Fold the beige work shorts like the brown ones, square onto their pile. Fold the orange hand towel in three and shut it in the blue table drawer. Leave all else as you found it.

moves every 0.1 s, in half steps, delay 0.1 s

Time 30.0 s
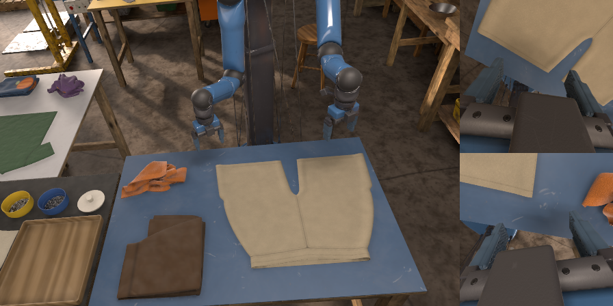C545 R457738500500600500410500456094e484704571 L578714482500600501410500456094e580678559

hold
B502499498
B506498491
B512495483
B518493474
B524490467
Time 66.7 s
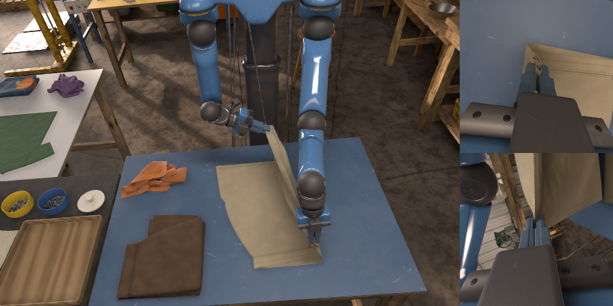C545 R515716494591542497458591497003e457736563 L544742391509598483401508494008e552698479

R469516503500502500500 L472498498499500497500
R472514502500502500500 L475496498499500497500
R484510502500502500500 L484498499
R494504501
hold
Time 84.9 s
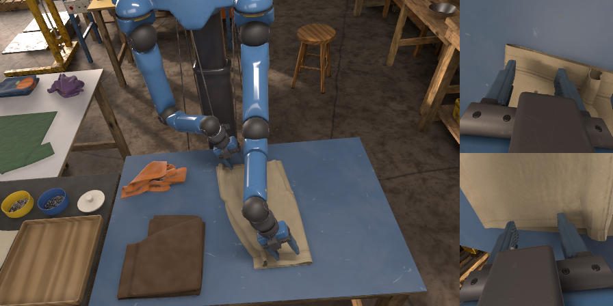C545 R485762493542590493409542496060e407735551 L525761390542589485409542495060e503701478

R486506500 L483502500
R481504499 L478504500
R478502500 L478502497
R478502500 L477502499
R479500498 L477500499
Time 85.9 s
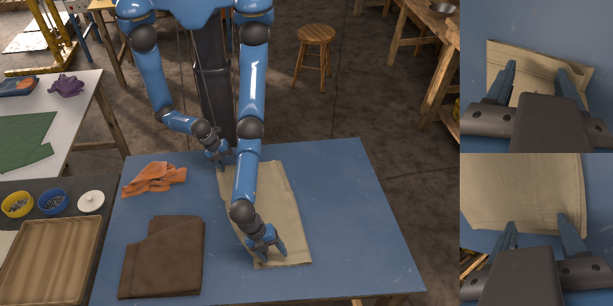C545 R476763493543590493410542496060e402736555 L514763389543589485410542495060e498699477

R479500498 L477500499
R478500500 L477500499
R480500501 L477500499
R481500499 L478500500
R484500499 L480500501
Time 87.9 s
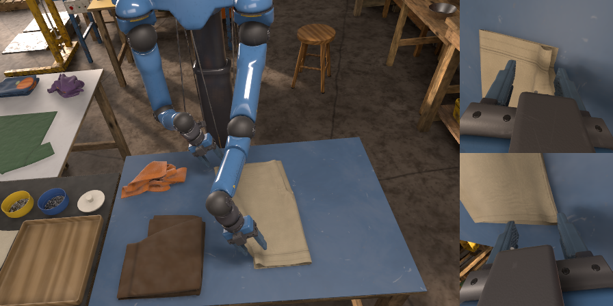C545 R462753490543590493410542496060e401736556 L498752391543589485410542495060e491698478

R502492479493478507500 L544490532490474510500
R504490476492474509500 L552494540489470512500
R506492477493474510500 L551494542488470511500
R504492476494474508500 L547494542488470511500
R504492476493474507500 L543494539489470512500
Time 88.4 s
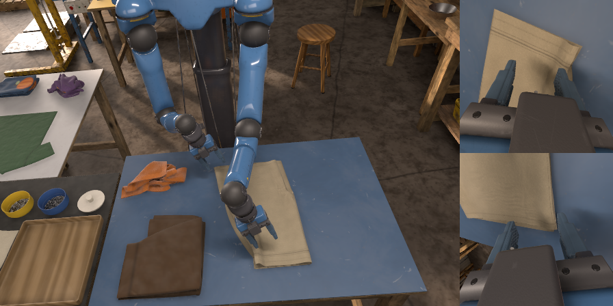C545 R463751485538592496410536477060e405735549 L509751399538591486410533473060e497708485

R504494476493476507500 L539496539489470512500
R504496476493476507500 L536496539488470511500
R507496476492474509500 L533496540488470511500
R508498474492476509500 L531498540490470510500
R508502474493476507500 L523500540490470510500
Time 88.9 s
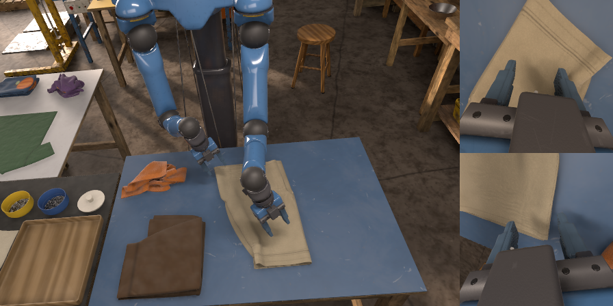C545 R464750478531595498417526451060e411732538 L520749411531594485420517442060e505719497

R508502474493474507500 L516500540490470510503
R508500474491472506500 L512500540493472507500
R508500474493472503504 L510500538495474504504
R510500475493470503500 L510502538498472503500
R510498475493468503506 L509504540499472502500
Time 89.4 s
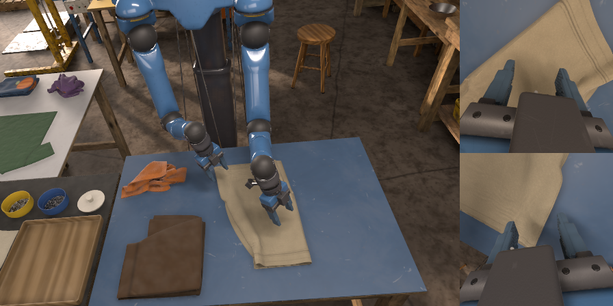C545 R466750471526596499429519432060e415730533 L524749420528595486436507424064e507723503

R512502475493470503500 L509504540499474502500
R514504473492470502500 L507506539499474502504
R515506474493470500500 L507508539499472502500
R515506474494470501504 L506508541498472503500
R516508472493470503500 L505508539496474502500
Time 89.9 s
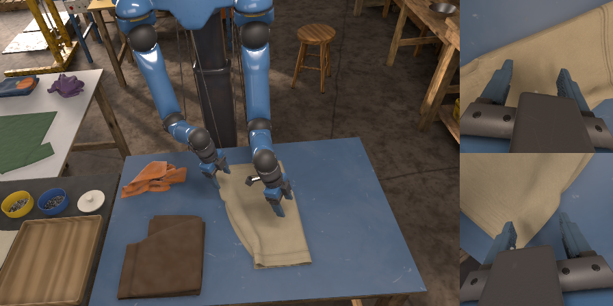C545 R470751464525597501452513413066e418727526 L526751431529595492458505409068e507726510

R519510472492470502500 L505512535497476501504
R521510473492468502500 L504508522500484500500
R519510476492470502500 L503502507500494500500
R511506483 L500500500
R503502495500496500500
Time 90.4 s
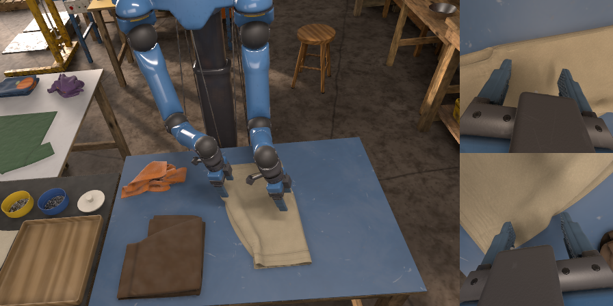C545 R475754457522597501480506402070e423724520 L527753439529595495474503403072e508729515

hold
hold
hold
R500500500
R503506495497496501500 L500506507499496502500
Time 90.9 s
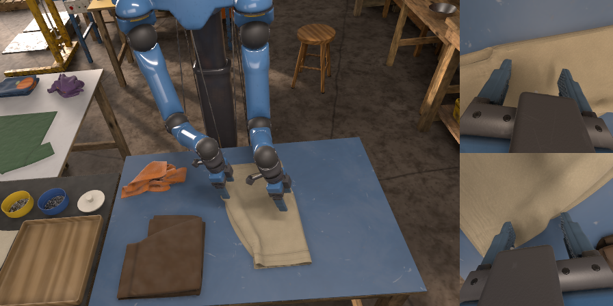C545 R475754456522597501482506402070e423723520 L527753439529595495474503403072e508729515

R512514489497492501500 L501516520496488502500
R516518487497488501504 L501522530496484502503
R516518487496486499500 L501522530496482502500
R513518487494488501506 L501522527496482502505
R511518488496488502500 L500522524496482502500
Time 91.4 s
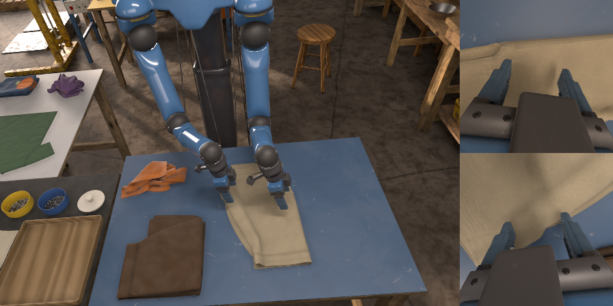C545 R479759453522598501491503400070e425722518 L528758444528596496487499401077e508731522

R510518490497488501507 L500520522496482502500
R507516493497488501500 L499518519496482502500
R505514493497488501500 L500516514499486502500
R503514495 L501514513502492501500
R501514496498496499500 L499514512503496499500
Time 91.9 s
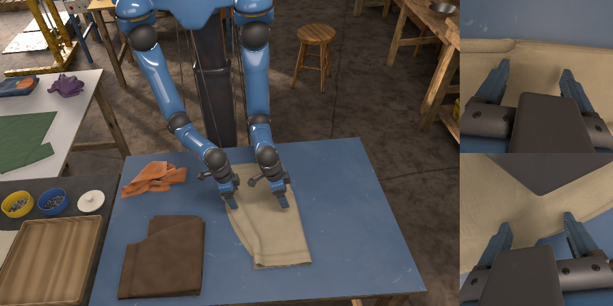C545 R481763451521598501502500400078e426720516 L528763449527596497501497400077e508733526

R501514496 L498514511503498499500
R501514498500498500500 L499512509503498499500
R501510498500496500500 L500510507503496499500
R500508500 L499508504
hold
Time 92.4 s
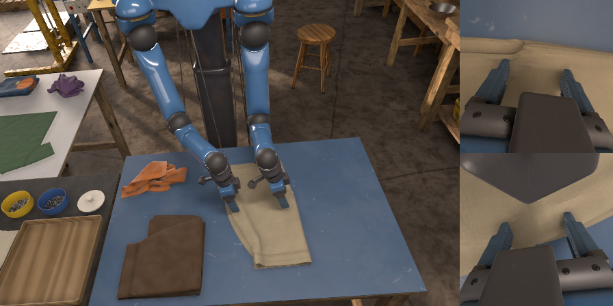C545 R481767450521598501505500400078e426720516 L528766452528596501505499400077e508733528

R500500500
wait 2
R500500500
R500502500 L501502498
R500504500 L503506499
L502506501
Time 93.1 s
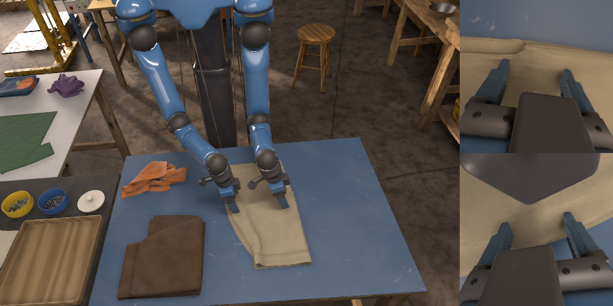C545 R481768449521598501505500400078e426720516 L528767452528596501505500400077e508733528

R502502501 L502506501
R502502501 L502506501
L502506501
R500502500 L502506501
R500504500
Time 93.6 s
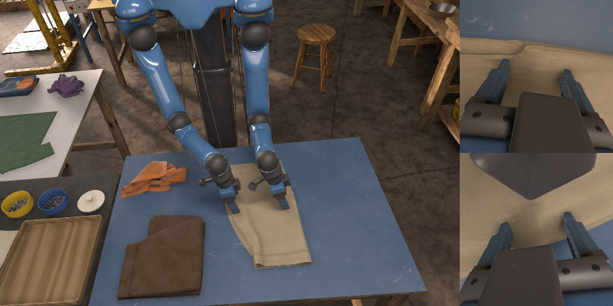C545 R481768450521598501505500400078e426720516 L528769452528596501505499400077e508733529

hold
R502502501500500500494 L503506499500500500495
R502502501
R503504499
hold
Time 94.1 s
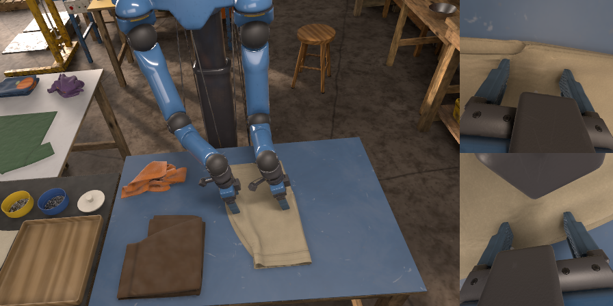C545 R481769450521598501505499400078e426720516 L528769452527596501505500400077e508733528

R501504498
L502506501
R500504500500500500494 L502506501500500500494
hold
L503506499
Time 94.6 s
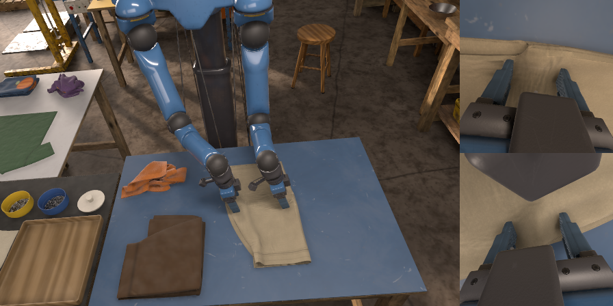C545 R481769450521598501505499400066e426720516 L528769452527596501505500400066e508733528

R500506500
hold
hold
hold
hold
L503508499
hold
L503506499
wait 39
R501506498500500500493 L503506499500500500494
hold
L503506499500500500494
R500506500500500500504
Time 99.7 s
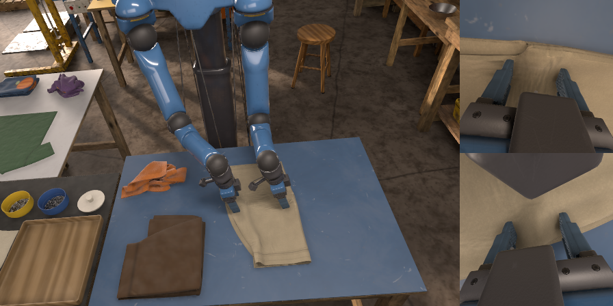C545 R481769450521598500505499400060e426720516 L528769452527596501505500400061e508733528

L503506499500500500497
hold
R500506500500500500494 L502508501501500498496
hold
L501506498500500500500
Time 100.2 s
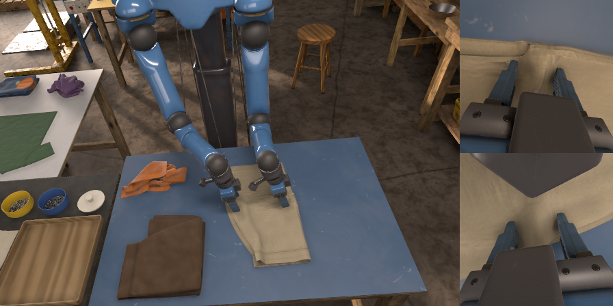C545 R481769450521598500505499400060e426720516 L528769452527596502505500400054e508733528

hold
hold
hold
R500506500502500501494 L502506501500500500494
hold
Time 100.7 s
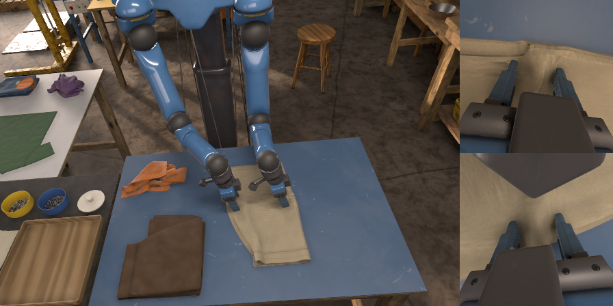C545 R481769450521598500505499400049e426720516 L528769452527596501505500400054e508733528

L503508499500500500494
R500506500
L500506500
hold
R500506500500500500494 L503506499500500500493
hold
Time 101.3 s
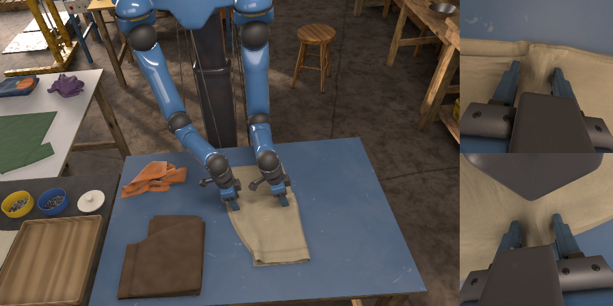C545 R481769450521598501505500400048e427720516 L528769452527596501505500400049e508733528

R500506500500500500494
hold
hold
R500506500500500500497
L500508500
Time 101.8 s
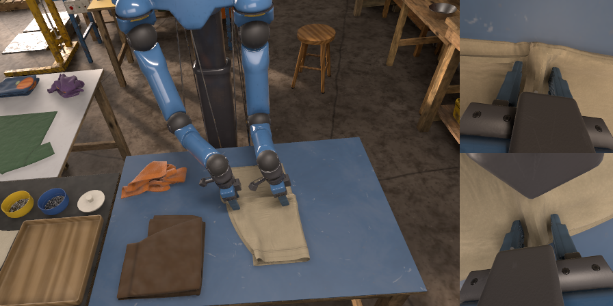C545 R481769450521598500505499400043e426720516 L528769452527596501505500400042e508733528

R500508500
R500508500502500501496 L502506501501500498494
R500506500
R500506500500500500500
hold
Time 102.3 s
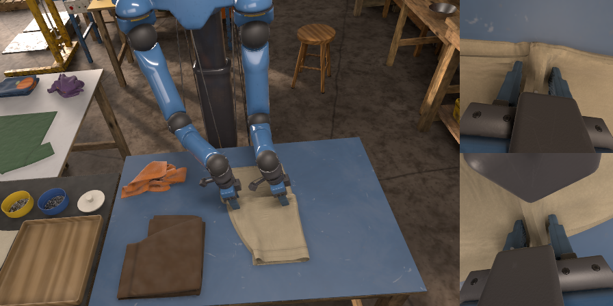C545 R481769450521598501505500400036e427720516 L528769452528596501505500400042e508733528

hold
hold
R500508500500500500494 L501508498500500500494
hold
R500506500502500501493 L500506500
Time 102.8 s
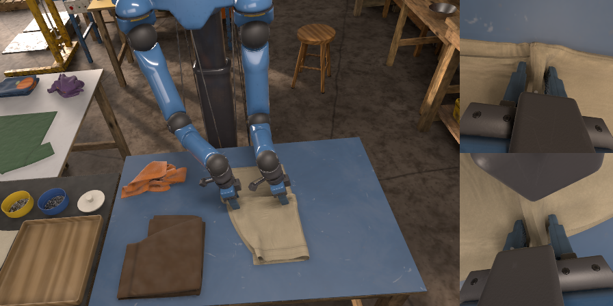C545 R481769450521598500505499400036e426720516 L528769452528596501505500400031e508733528

R500506500502500501504
R500508500 L503506499500500500497
L502506501500500500509
R500506500500500500494 L500506500500500500496
hold
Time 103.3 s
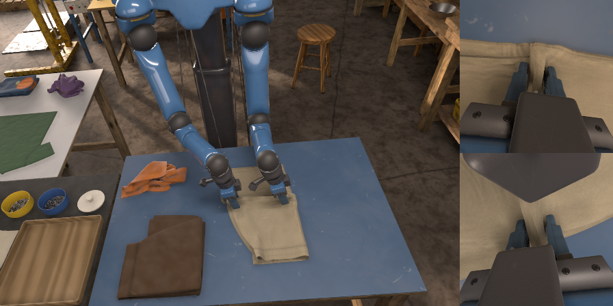C545 R482769450521598500505499400030e427720516 L528769452528596501505499400028e508733528

R500508500
L502508501
hold
L500506500
R499508502502500501493 L501506498502500501493
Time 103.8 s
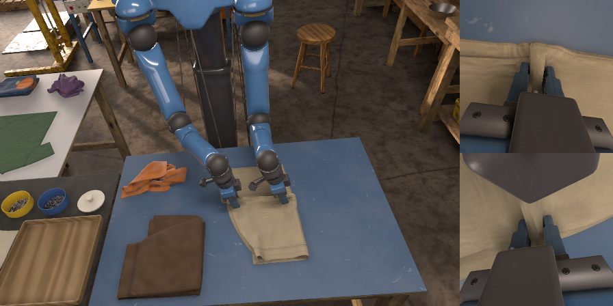C545 R482769449521598500505499400025e427720516 L528769452528596501505499400025e508733529

hold
R500508500 L503508499
hold
R500508500500500500491 L502506501500500500491
R500508500500500500491 L502506501500500500491
R500508500500500500493 L503508499501500498493
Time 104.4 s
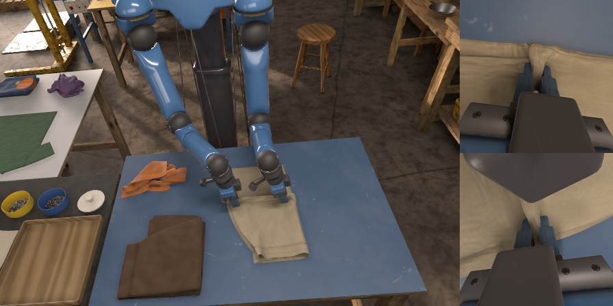C545 R482769450521598500505499400014e427720516 L528769452527596501505499400014e508733528

R500508500500500500493 L502508501501500498493
R497510501502500501495 L500506500500500500494
R498510499502500501495 L503508499500500500494
R498508499 L503508499502500501494
hold
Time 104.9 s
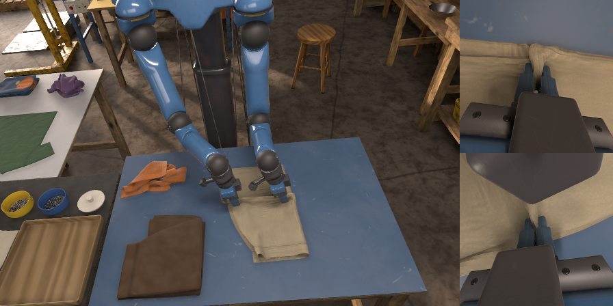C545 R482769450521598500505499400007e427720516 L528769452527596501505499400013e508733529

hold
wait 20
R500502500500500500500 L502500501498500499500
R500496500497500501500 L502494501497500498500
R500490500496500499500 L502490501497500498495
R500484500496500499500 L502484501496500499495
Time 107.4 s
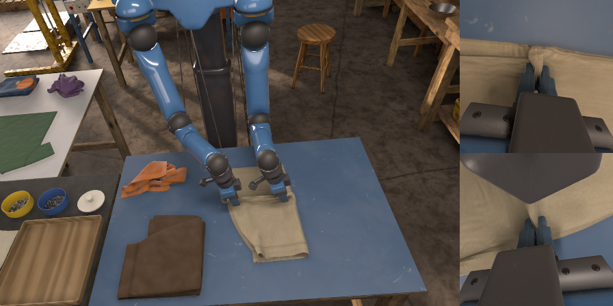C545 R482769450521598500506499400007e426720517 L528768452528596500505498400010e508733529

R500482500496502499500 L502482501496500499495
R500480500494502501500 L502480501496500499500
R500478500494500501500 L500478500494500498500
R500476500493500500500 L500476500489500498500
R497476501490500500500 L500474500487500498500
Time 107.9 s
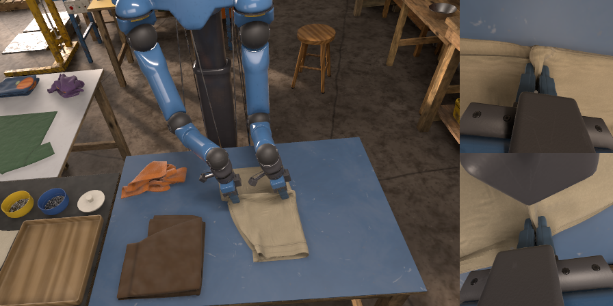C545 R482763449521598494505493400007e426722518 L528763452528596494505492400009e508734531

R498474499488500499500 L500472500486500500500
R499470497489500498500 L501472498488500499500
R499470497491500499500 L502470497488500499500
R499468497490500500500 L501468496487500498500
R499466497490500500500 L499468497487500498500
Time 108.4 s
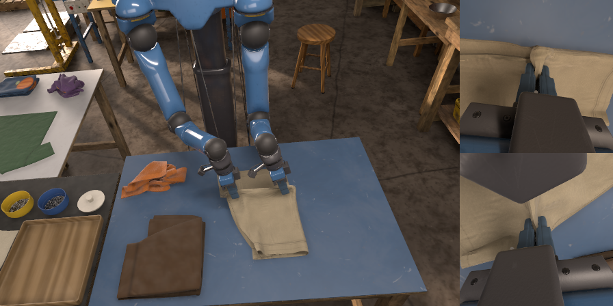C545 R482756449522597486505484401007e426723520 L529756452529594484505481402009e508734533

R501464498490500500500 L501464498487500498500
R499464497490500500500 L501462498488500499500
R499462497490500500500 L499462497488500499500
R499462497491500499500 L501464496488500499500
R499476497 L501478498491500499500
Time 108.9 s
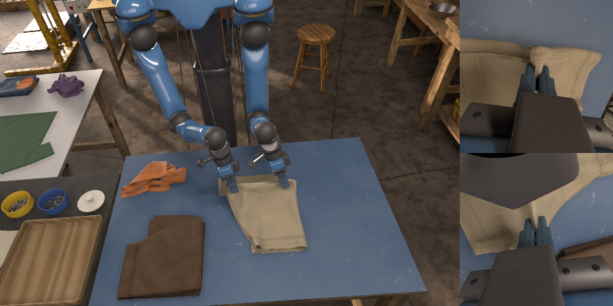C545 R482745448522595476505474403007e427723521 L528745451530591471505468405009e508734535

L500492500
hold
hold
hold
R499482497493500500500 L501482498496500499500
R499464494488500499500 L501466496490500500500
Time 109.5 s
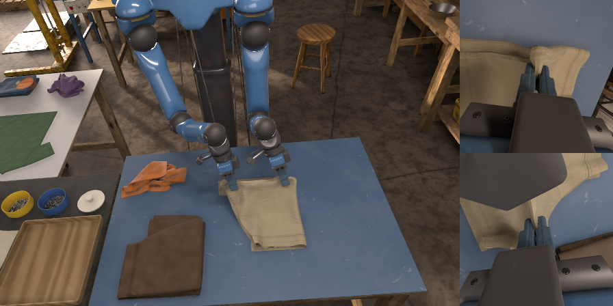C545 R482743448522594475505473404007e427723521 L529743450530590469505466406009e507734535

R499460494487500501500 L501460496486500500500
R499460494487500501500 L501462496487500498500
R499460494487500498500 L499462494487500498500
R498460492487500498500 L498462492487500498500
R497462491487500501500 L498462492488500499500
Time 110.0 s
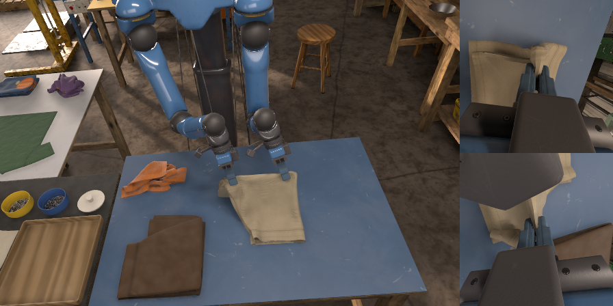C545 R482732446523590463505461408007e428722521 L528732449530585458505454411009e508734534

R497462491487500501500 L498462492488500499500
R498462492488500499500 L500462490486500500500
R498462492487500498500 L498462489486500500500
R497462491487500498500 L497464491487500498500
R497464491487500501500 L498462489487500498500
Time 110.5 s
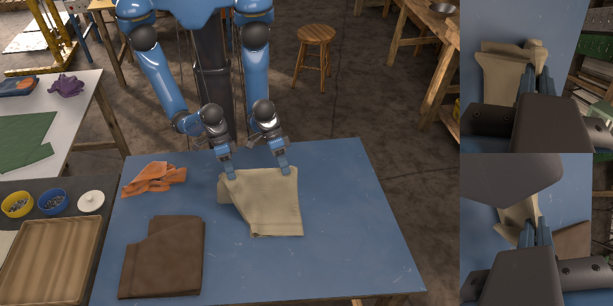C545 R481722443523585453505450413007e429721520 L528722446530580447504444417009e507734531

R495462489488502499500 L496462488490502500500
R495462489490504500500 L495462487493504500500
R492460487490504500500 L493462486493504500500
R490460486490504500500 L492460483491504499500
R488460485490506500500 L489460480491504499500
